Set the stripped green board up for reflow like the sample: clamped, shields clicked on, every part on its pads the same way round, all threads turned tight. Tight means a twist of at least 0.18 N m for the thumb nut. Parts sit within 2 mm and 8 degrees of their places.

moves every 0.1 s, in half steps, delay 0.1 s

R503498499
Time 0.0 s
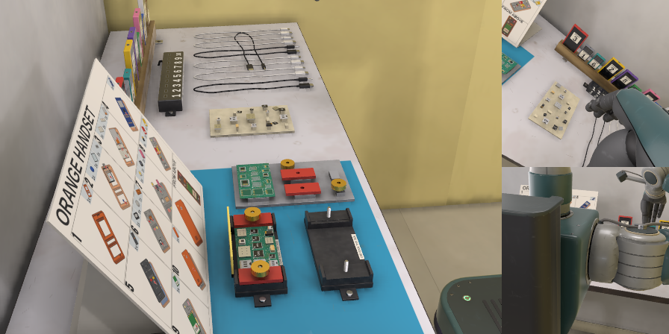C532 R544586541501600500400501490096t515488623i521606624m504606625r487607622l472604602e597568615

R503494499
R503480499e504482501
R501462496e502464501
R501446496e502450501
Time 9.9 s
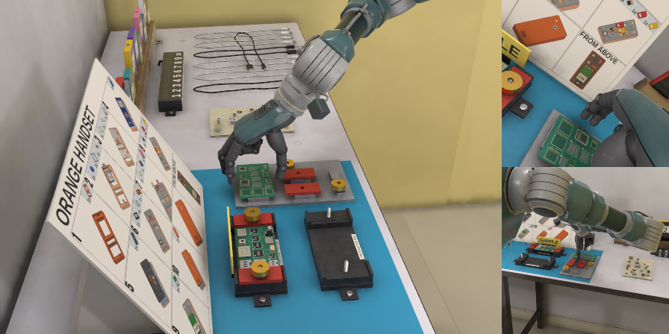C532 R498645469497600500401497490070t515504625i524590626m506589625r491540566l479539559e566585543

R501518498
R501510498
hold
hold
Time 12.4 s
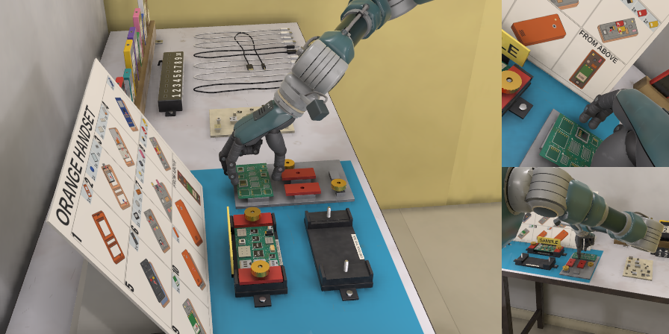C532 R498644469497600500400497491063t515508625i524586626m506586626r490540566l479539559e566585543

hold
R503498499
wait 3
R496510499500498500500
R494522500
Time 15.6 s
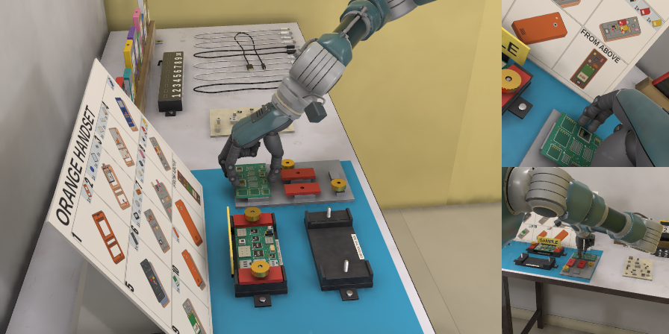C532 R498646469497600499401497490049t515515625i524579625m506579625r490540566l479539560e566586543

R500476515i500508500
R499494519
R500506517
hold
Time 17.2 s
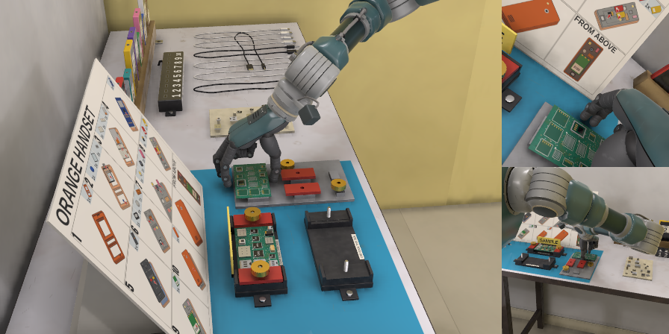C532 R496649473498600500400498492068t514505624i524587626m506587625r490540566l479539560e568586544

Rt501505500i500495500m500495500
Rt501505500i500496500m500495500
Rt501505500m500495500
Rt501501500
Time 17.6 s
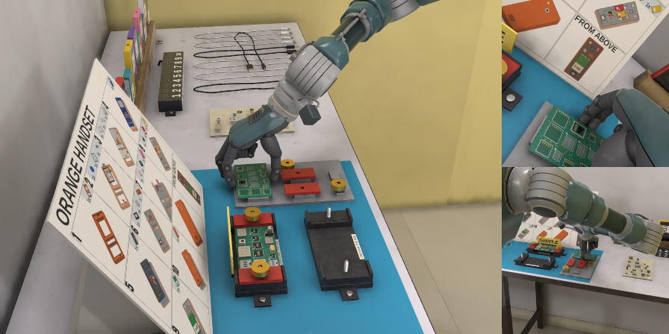C532 R496649473498600500400498492061t514505624i524581626m506581625r490540566l479539560e568586544

Rt501506501i500499500m501500500r500500499
R503500499t502510501i500498500m500499500r500500497l501500497
R503492499
R503482499t502510500m500498500r500500497
R503482499t500508499i500496499m500497499r500500497l500500498
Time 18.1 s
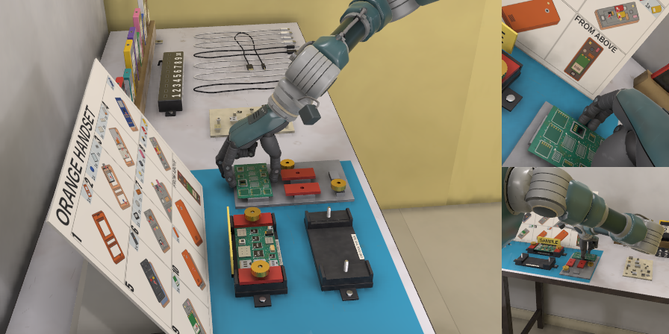C532 R496649473498600500400498492059t515507625i524580626m506581625r490540564l479539557e568586544

Rm500496499l500500498
Rr500500497l500500498
Rt500507500i499496500r500500497l500501498
R501498498
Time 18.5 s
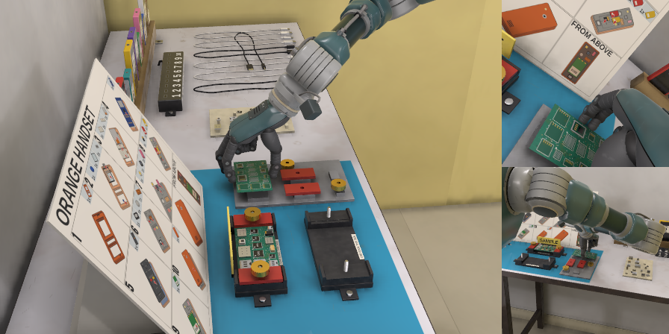C532 R496647473497600500400497492058t514507624i524580625m506581625r490540561l479539555e568585544

R501484498t501508500i499496500m500496500r499501498l500501498
R504462495t501506500i500498500
R517448479t500501500i501502500m500502501r500500507l500499506e490482503
R519464473t500498500
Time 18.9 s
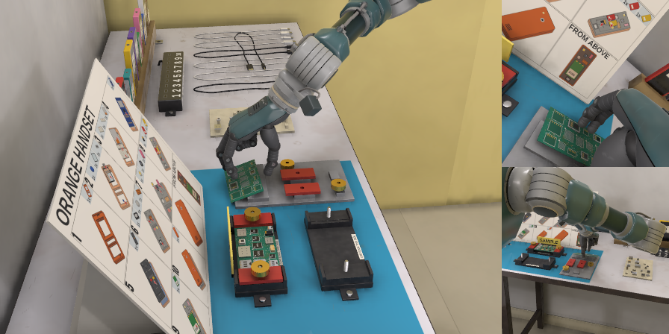C532 R496644473497600500400497492044t515517624i523576625m506576625r490541558l478540553e568584545

R514486482i500503500
R504500495m500501500
hold
R496500499501500498500
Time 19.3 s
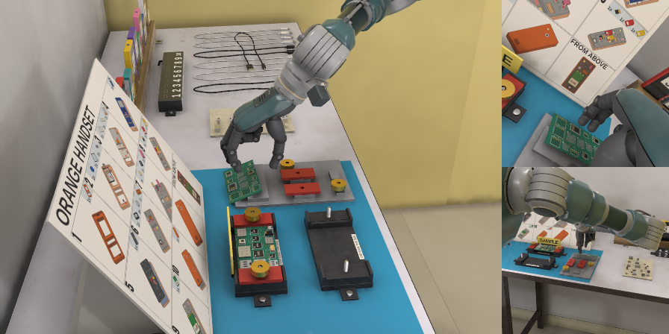C532 R499639470497600500400497492049t515515624i524578625m506579626r490540566l478539559e566583545

R478508500501500492500
R462516504501498487500
R455524506500498485500
R460524503501498487500
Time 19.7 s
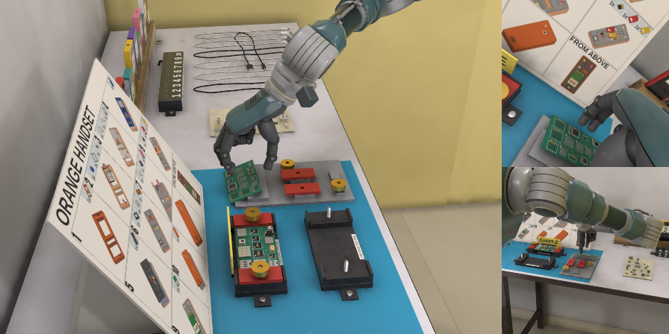C532 R495641471502600500400502491049t515515624i523579625m506579625r490540566l478539559e564583542

R476522501501500492500
R494520500
R503518499
R503514499
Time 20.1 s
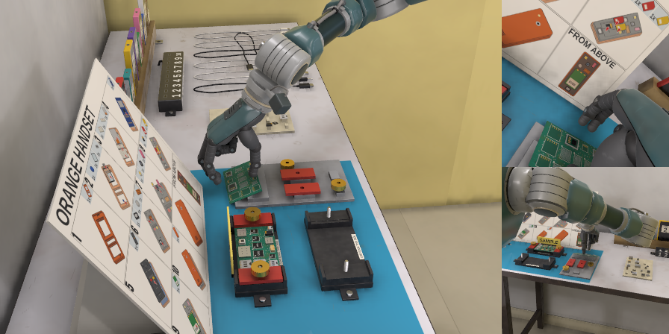C532 R489646471509600501401509491049t515515624i523579625m506579625r490540566l478539559e561584538

R503508499
hold
R503500499
hold
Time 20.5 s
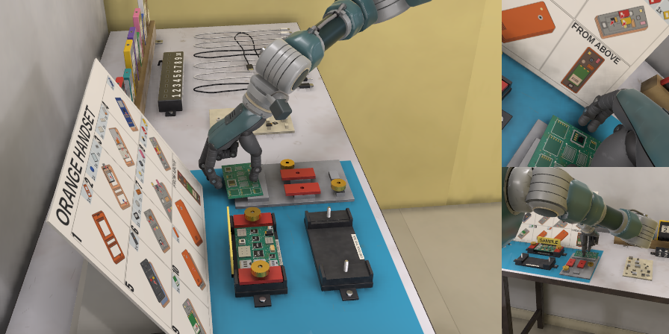C532 R489648471509600501401509491049t515515624i523579625m506579625r490540566l478539559e561585538

hold
hold
R501496498
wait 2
R503498499
hold
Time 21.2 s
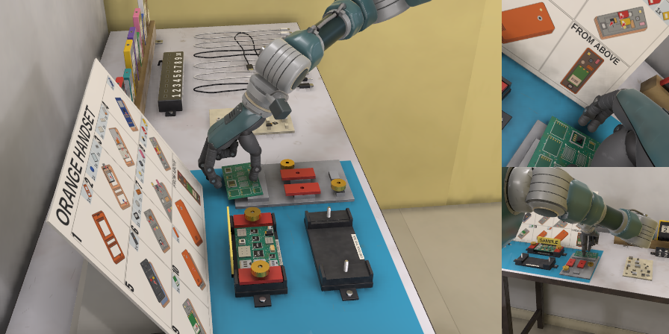C532 R489648471509600501401509491049t515515624i523579625m506579625r490540566l478539559e561584538

hold
R503502499
R503504499
R507504499
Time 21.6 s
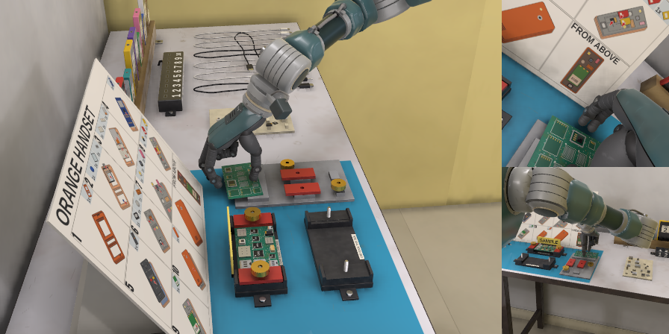C532 R489648472509600501401509491049t515515624i523579625m506579625r490540566l478539559e561585538

R513502499
R517502500
R517502500
R517502500
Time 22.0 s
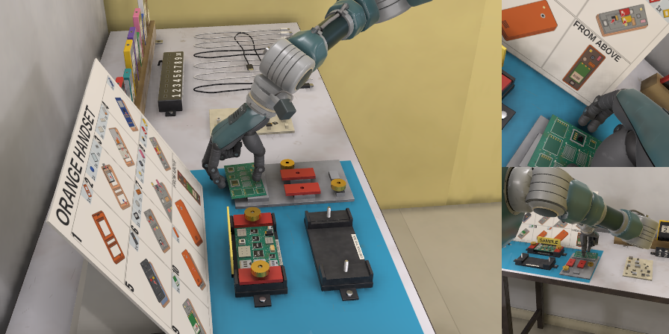C532 R491648472509600501401509491048t515516624i523579625m506579625r490540566l478539559e562585539

R517500500t500496501i500503501m500502500
R516492502501498503500t500489501i500508501m500508500
R514482503500498506500t500485500i500510500m500510500
R516482509499496513500t500491500
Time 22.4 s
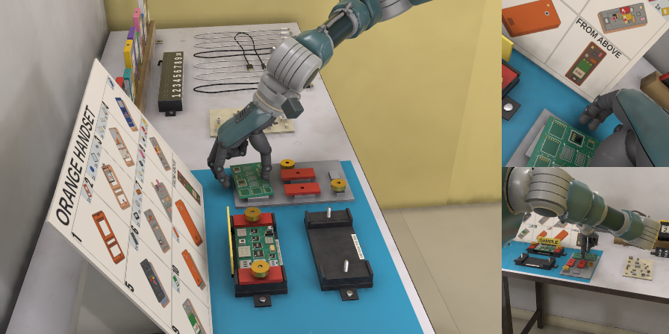C532 R494647472508600501401508490060t515509625i523584626m506584626r490540566l478539559e563585541

R518490509499494514500t500498499
R514498508e515492521
R506498502499498504500
hold
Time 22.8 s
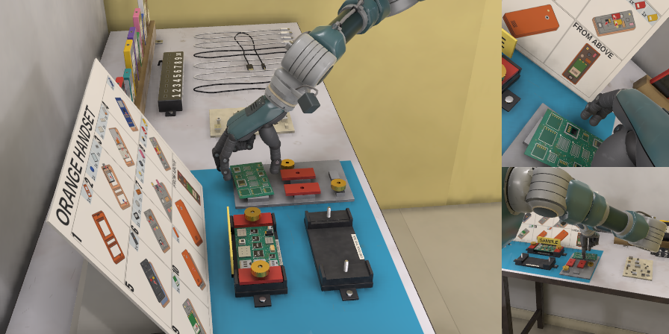C532 R496645474500600500401500487070t515504624i524589625m506589625r490540566l478539559e567584545

hold
hold
R503506497502494501500
R503514497502488501500
R503520497500488500500
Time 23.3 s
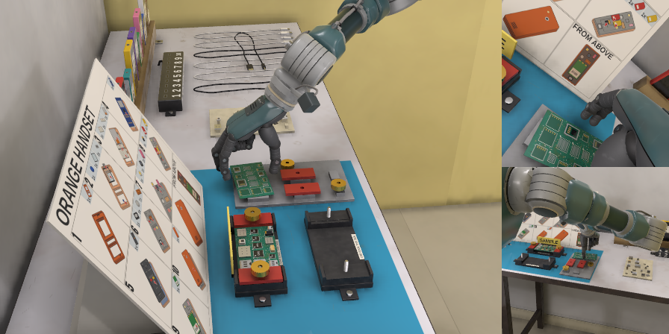C532 R496646474500600500401500486070t515504624i524589625m506589625r490540566l478539559e567583545

R503518499
R503512499
hold
hold
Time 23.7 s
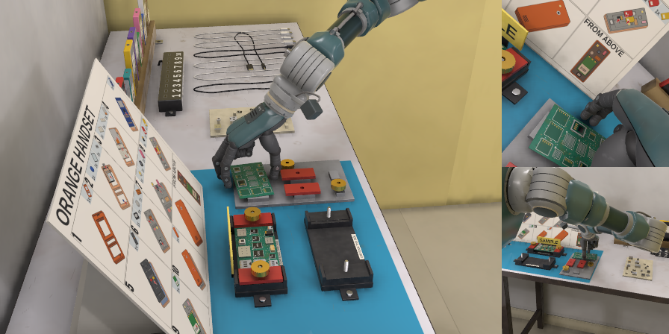C532 R496649474500600500402500481070t515504624i524589625m506589625r490540566l478539559e568584545

hold
Rt500507500i500495500m500494500
Ri500489500m500490500
Rt500506500i500495500m500495500
Rt500501500i500495500m500500499
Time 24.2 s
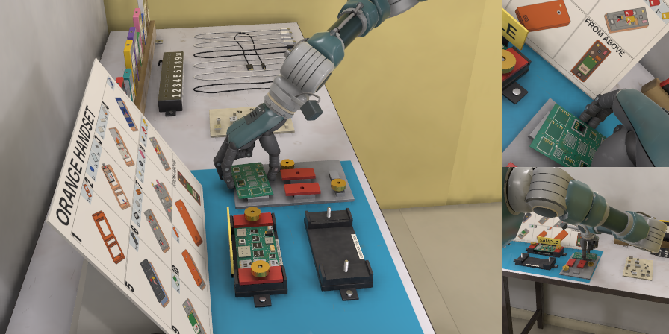C532 R496649474500600500402500481060t515509624i524583625m506583626r490540566l478539559e568584545

Rt500506500i500500499m500499499
Rt500508500i500498500m500497499r500500497l501500498
R503496499i500499500m500497500
R503490499i500497500m500496500r500500497l501500497
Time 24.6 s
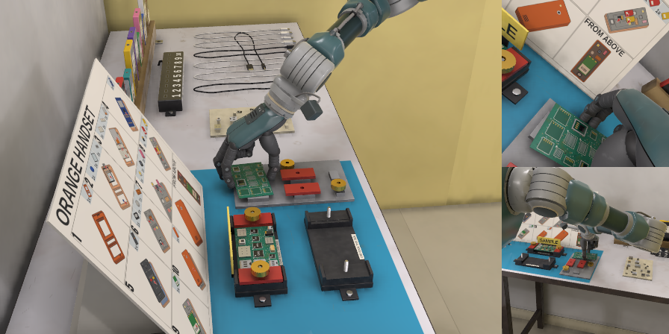C532 R496649474500600500402500481059t515510624i524584625m506584625r490540564l479539558e568584545

R503484499r500500497
R503482499l500500498
R503486499
Rt500505500i500496500m500497500r500501498l500501498
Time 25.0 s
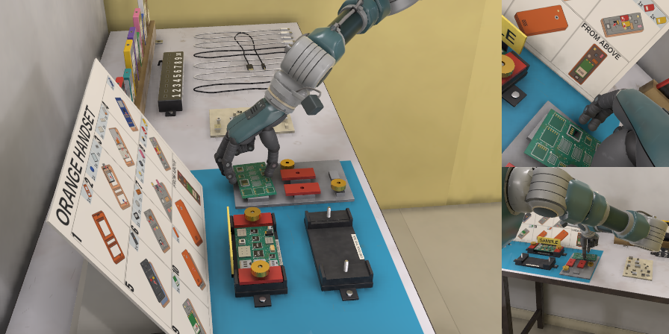C532 R496647474500600500402500481050t515515624i524581625m506580625r490540561l479539555e568583546

Rt500499500i500498500m500499500r500500505l500500504
Rr500500503l500500502
hold
Rr500500502l500500502
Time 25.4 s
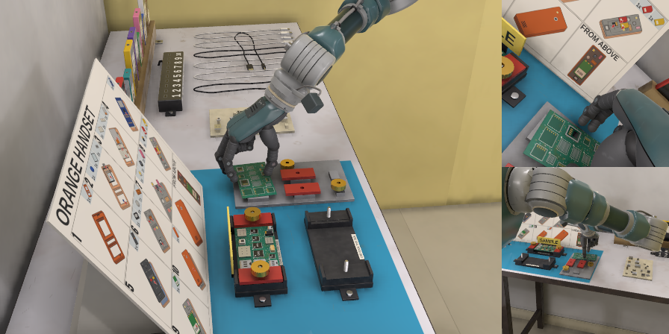C532 R496646474500600500402500481049t515515624i524579625m506579625r491540564l479540557e568583546

Rt500495500i500505500m500505500l500500502
R504498500t500489500i500511500m500511500
R507498499t500490500
R509498499499502502500
R507500499
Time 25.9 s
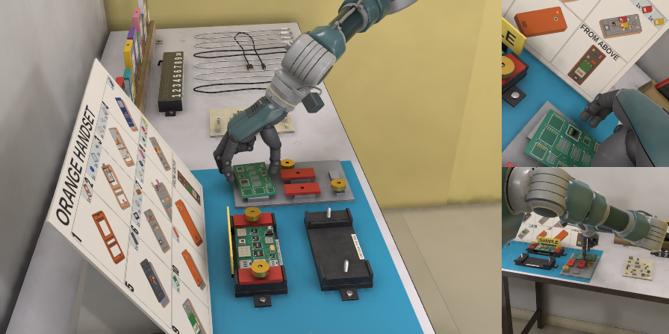C532 R497646474500600500402500481067t515506624i524588625m506588625r491540566l478540559e568583546

hold
R503502499
R501508498
R501512498
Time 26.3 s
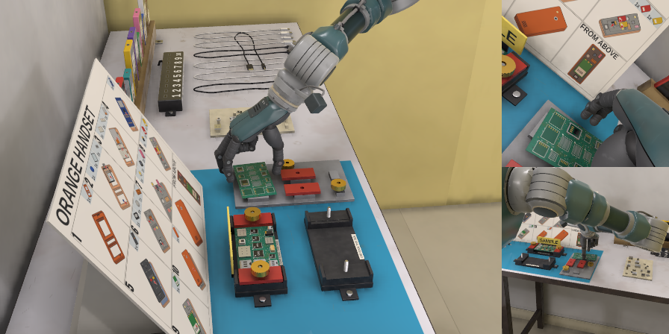C532 R497646474499600499402499481070t515504624i524589625m506590625r491540566l478540559e568583547

R501514498
R503510499
R503506499
hold
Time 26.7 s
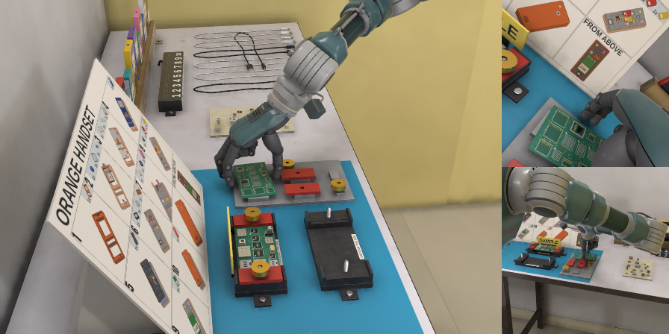C532 R497649474500600499402499481070t515504624i524589625m506590625r491540566l478540559e569584546

hold
hold
Rt500507500i500494500m500495500
hold
Ri500494500m500495500
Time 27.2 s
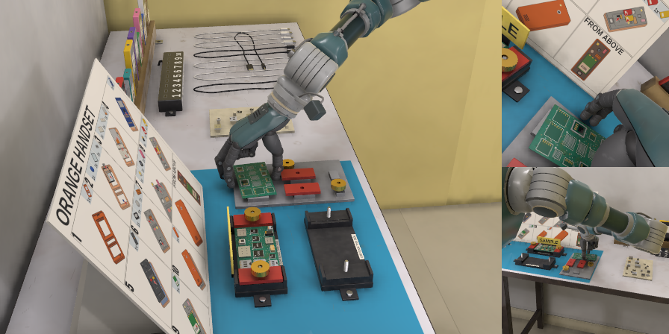C532 R497649474500600499402499481065t515507624i524586625m506587625r491540566l478540559e569584546

Rt500502500i500499500m500499500
Rt500505500i500498500m500499500r499500499l501500499
Rr499500497l501500498
Ri500497500m500498500r500500497
Rr500500497l500500498
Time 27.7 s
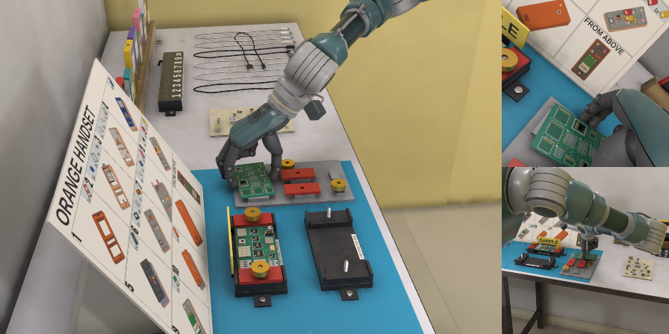C532 R497649474500600499402499481060t515510624i524584625m506585625r490540564l479540558e569584546

Rr500501498l500500498
Rr500501498
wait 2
R503494499
R503490499
R503486499
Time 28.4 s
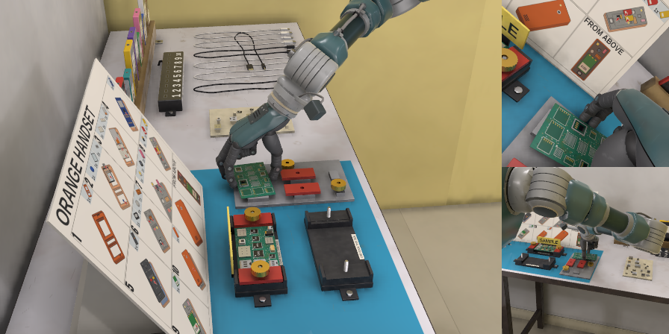C532 R497649474500600499402499481059t515510624i524584625m506585625r490541561l479540556e569584546

R501486496
R501490496
hold
R503498499
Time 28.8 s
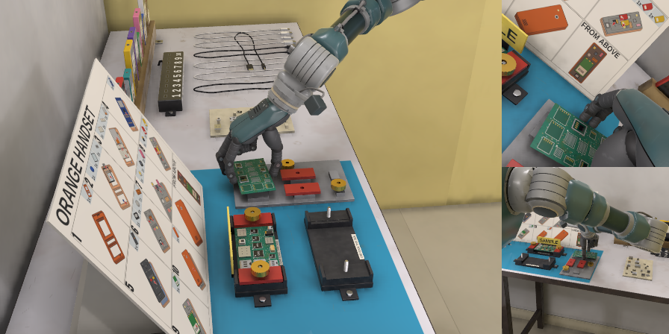C532 R497647474499600499402499481059t515510624i524584625m506585625r490541561l479540556e569584546

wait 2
R503474497
R509452488
R530442458502502501500
R556458423503506499500
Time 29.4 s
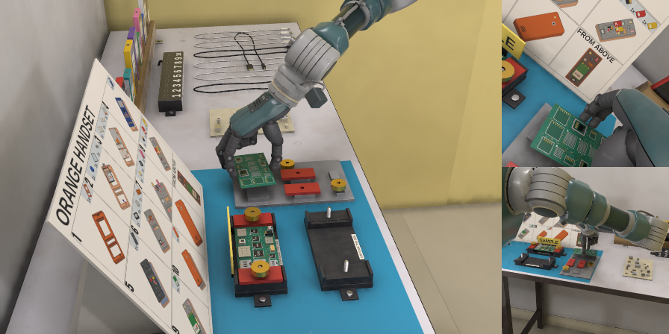C532 R498642473499600499402499482059t515510624i524584625m506585625r490541561l479540556e568582547

R574474394501508498500e467526448
R583490382500508500500e465538432
R587500378500506500500e464546417
R587502378500508500500e468552403
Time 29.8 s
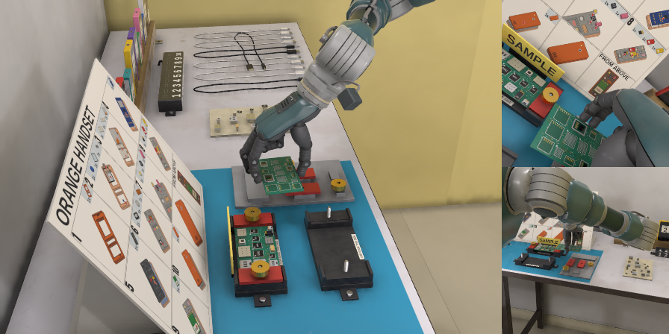C532 R511636455500600500401500486059t515510624i524584625m506585625r490541561l479540556e563587538

R582502386501508498500t501505500i499497500
R575504398501506498500
R555512427500504500500
R536520454500504500500
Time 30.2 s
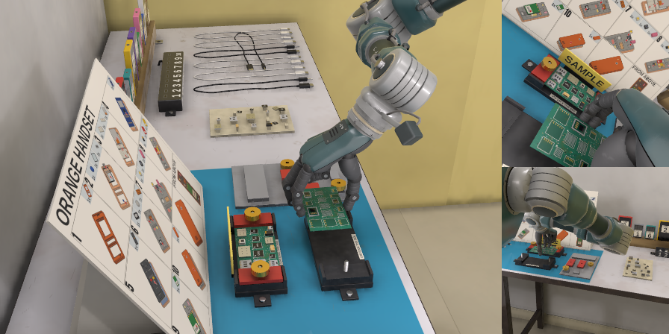C532 R527637432500600500400500491059t515510624i523584625m506585625r490541561l479540556e557597518

R517516479
hold
R501500498
hold
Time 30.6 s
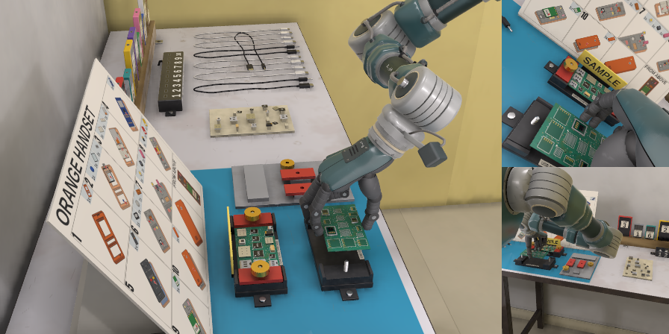C532 R531639426500600500400500493059t515510624i523584625m506585625r490541561l479540556e558600511

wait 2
R496512500500498500500
R491524501500496500500
R493532501e503500510
R498530499499498502500
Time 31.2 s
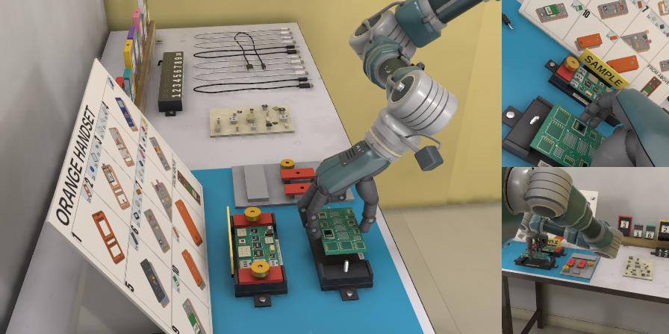C532 R530642427500600500400500492059t515510624i523584625m506585625r490541561l479540556e558601512

R501520498
hold
hold
hold
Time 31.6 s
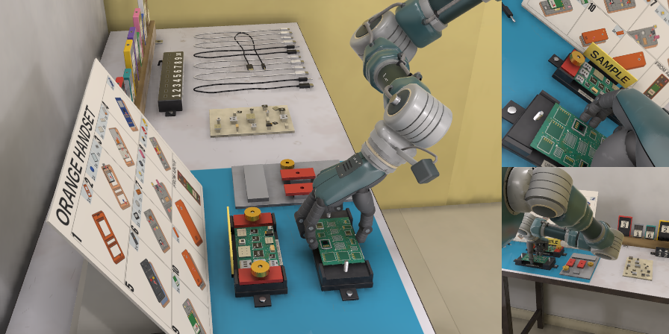C532 R530646427500600500400499491059t515510624i523584625m506585625r490541561l479540556e559601513

R503502499
R503504497
R503508497
R503506497502500501500
R502504501
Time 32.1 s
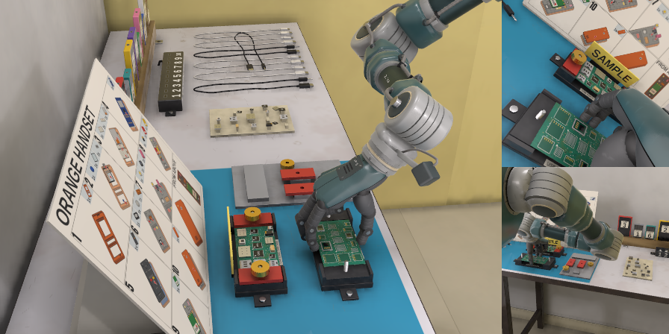C532 R530647427500600500400500491059t515510624i523584625m506585625r490541561l479540556e559602513

R501502503
R500500504
hold
Rt499504500i501497500
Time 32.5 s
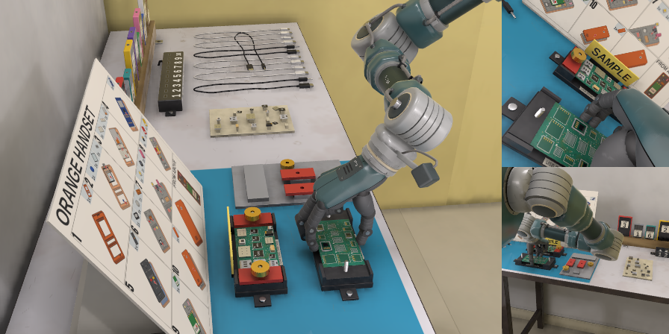C532 R530648427499600500400499491059t516510624i523584625m506585625r490541561l479540556e559602513

R503500499
hold
hold
hold
R503502499
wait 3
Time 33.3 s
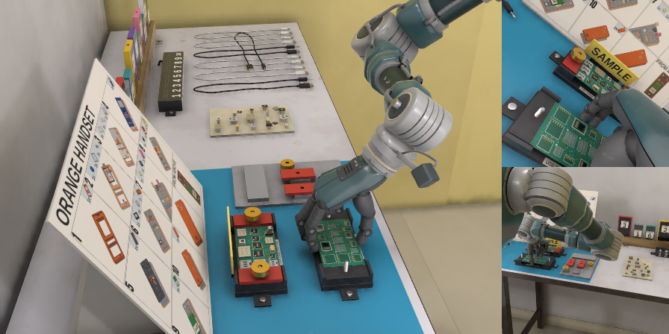C532 R530648427499600500400499491059t515510624i524584625m506585625r490541561l479540556e560602513

Rt500502500i500498500m500499500
Rt501500500i500500501m500499500
Rt500499500i500501500m500501500
Rt500498500i500502500m500502500
Rt500497500i500502499m500503500
Rt500497500i500503500m500503500
Rt500496500i500503500m500503500r500500502l500500502
Ri499502500
Ri499501500r500499503
Rr500500502l500500502
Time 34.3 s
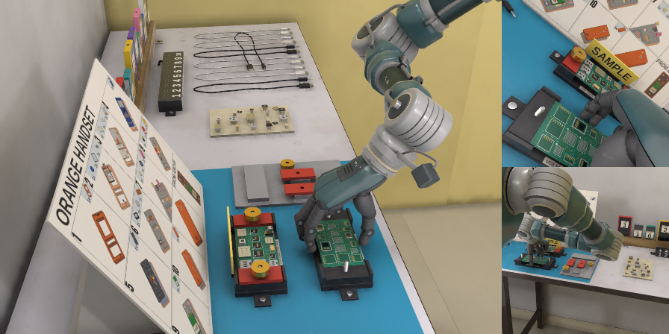C532 R530648427499600500400499491069t515505624i524589625m506589625r490541562l478540557e560602513

R501488498r500500502
R501466498r500500502
R481452494500492500500t500506500i500494500m500494500l501500501
R444450489500476500500t500511500i500488500m500489500
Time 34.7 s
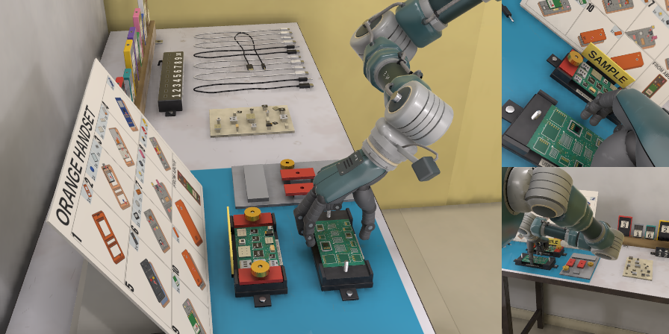C532 R530644427499600500400499490070t515505624i524589625m506589625r490540565l478539559e559601513

R406464486500460500500t500512500i500488500m500488500e463444518
R383482486500448500500t500511500i500488500m500488500e462438519
R389494503500434500500t500509500i500495500m500495500
R419498530500422500500t500502500i500495500m500495500
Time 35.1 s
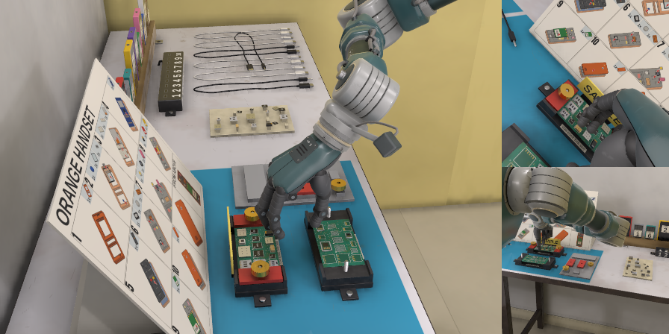C532 R511638425500600501407500462041t516518625i524574625m506575625r490540566l479539559e552592515

R462496562499416502500t499503500i500497500m500497500
R507498585497416501500i500498500m500498500e520434596
R536500598498418499500t500501500e530434598
R550500602500422500500t500502500i500499500m500499500e538446588
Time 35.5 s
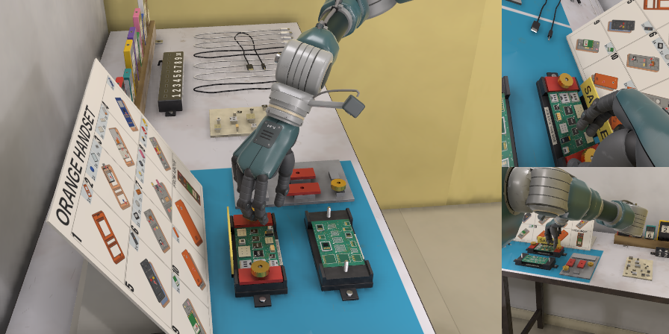C532 R505638438500600501443500418035t515522625i524571625m506572625r490540566l479539559e552580529

R555502599500424500500t500504499i500497500m500497500r500500498l500500498
R557506596500428500500t500501500i500499500m500499500r499500500l500499500
R553510590500432500500r500500501
R541522566501448498500i500501500r500500501l500500501
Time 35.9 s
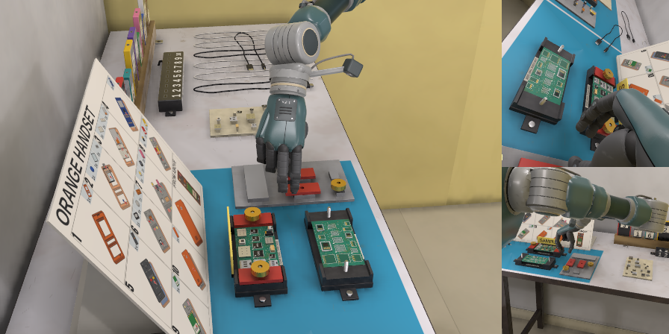C532 R515638458499600500490500401031t515524624i524569625m506570625r490540565l479539559e560571545

R526530538501468498500i500501500
R514526514
R507512505501496498500
hold
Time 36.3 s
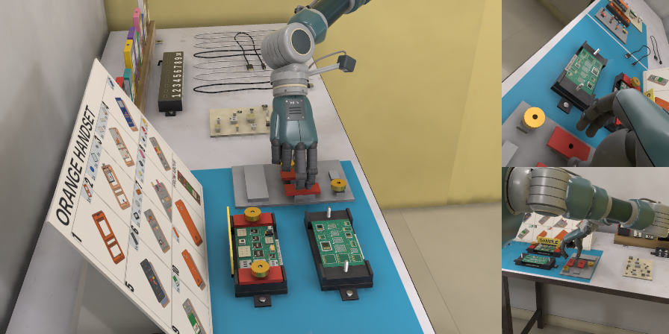C532 R519643465499600500509500400033t515523625i524570625m506570625r490540566l479539559e564573548

hold
hold
R504512495
R506524491
R505528493
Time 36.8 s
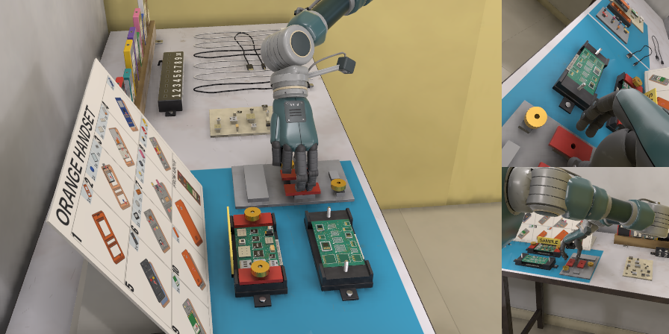C532 R519644465500600500510500400033t515523625i524570625m506570625r490540566l479539559e564573548

R501524496
hold
hold
hold
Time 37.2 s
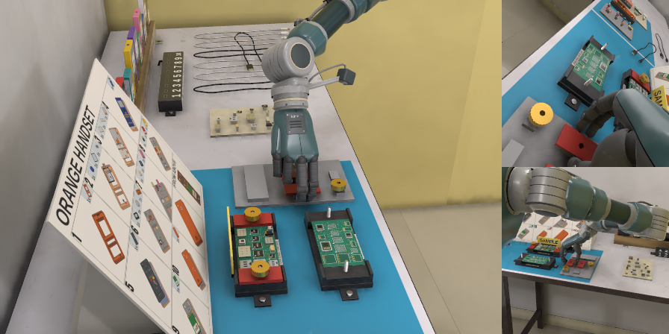C532 R519649464500600500510500400033t515523625i524570625m506570625r490540566l479539559e564576547

hold
hold
hold
R501498498
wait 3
Rt500506500i500495500m500495500
hold
Rt500506500i500495500m500495500
Rt500500499m500499500
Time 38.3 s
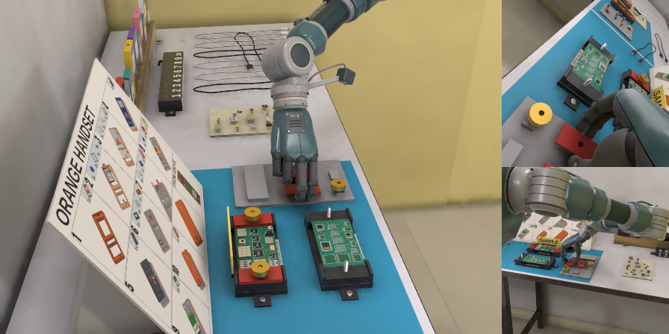C532 R519648464500600500509500400026t515526625i524567625m506567625r490540566l479539559e564576547

Rt501506498m500498499r500500499
Rt501508498r500500497l500500497
hold
Ri499498499r500500497
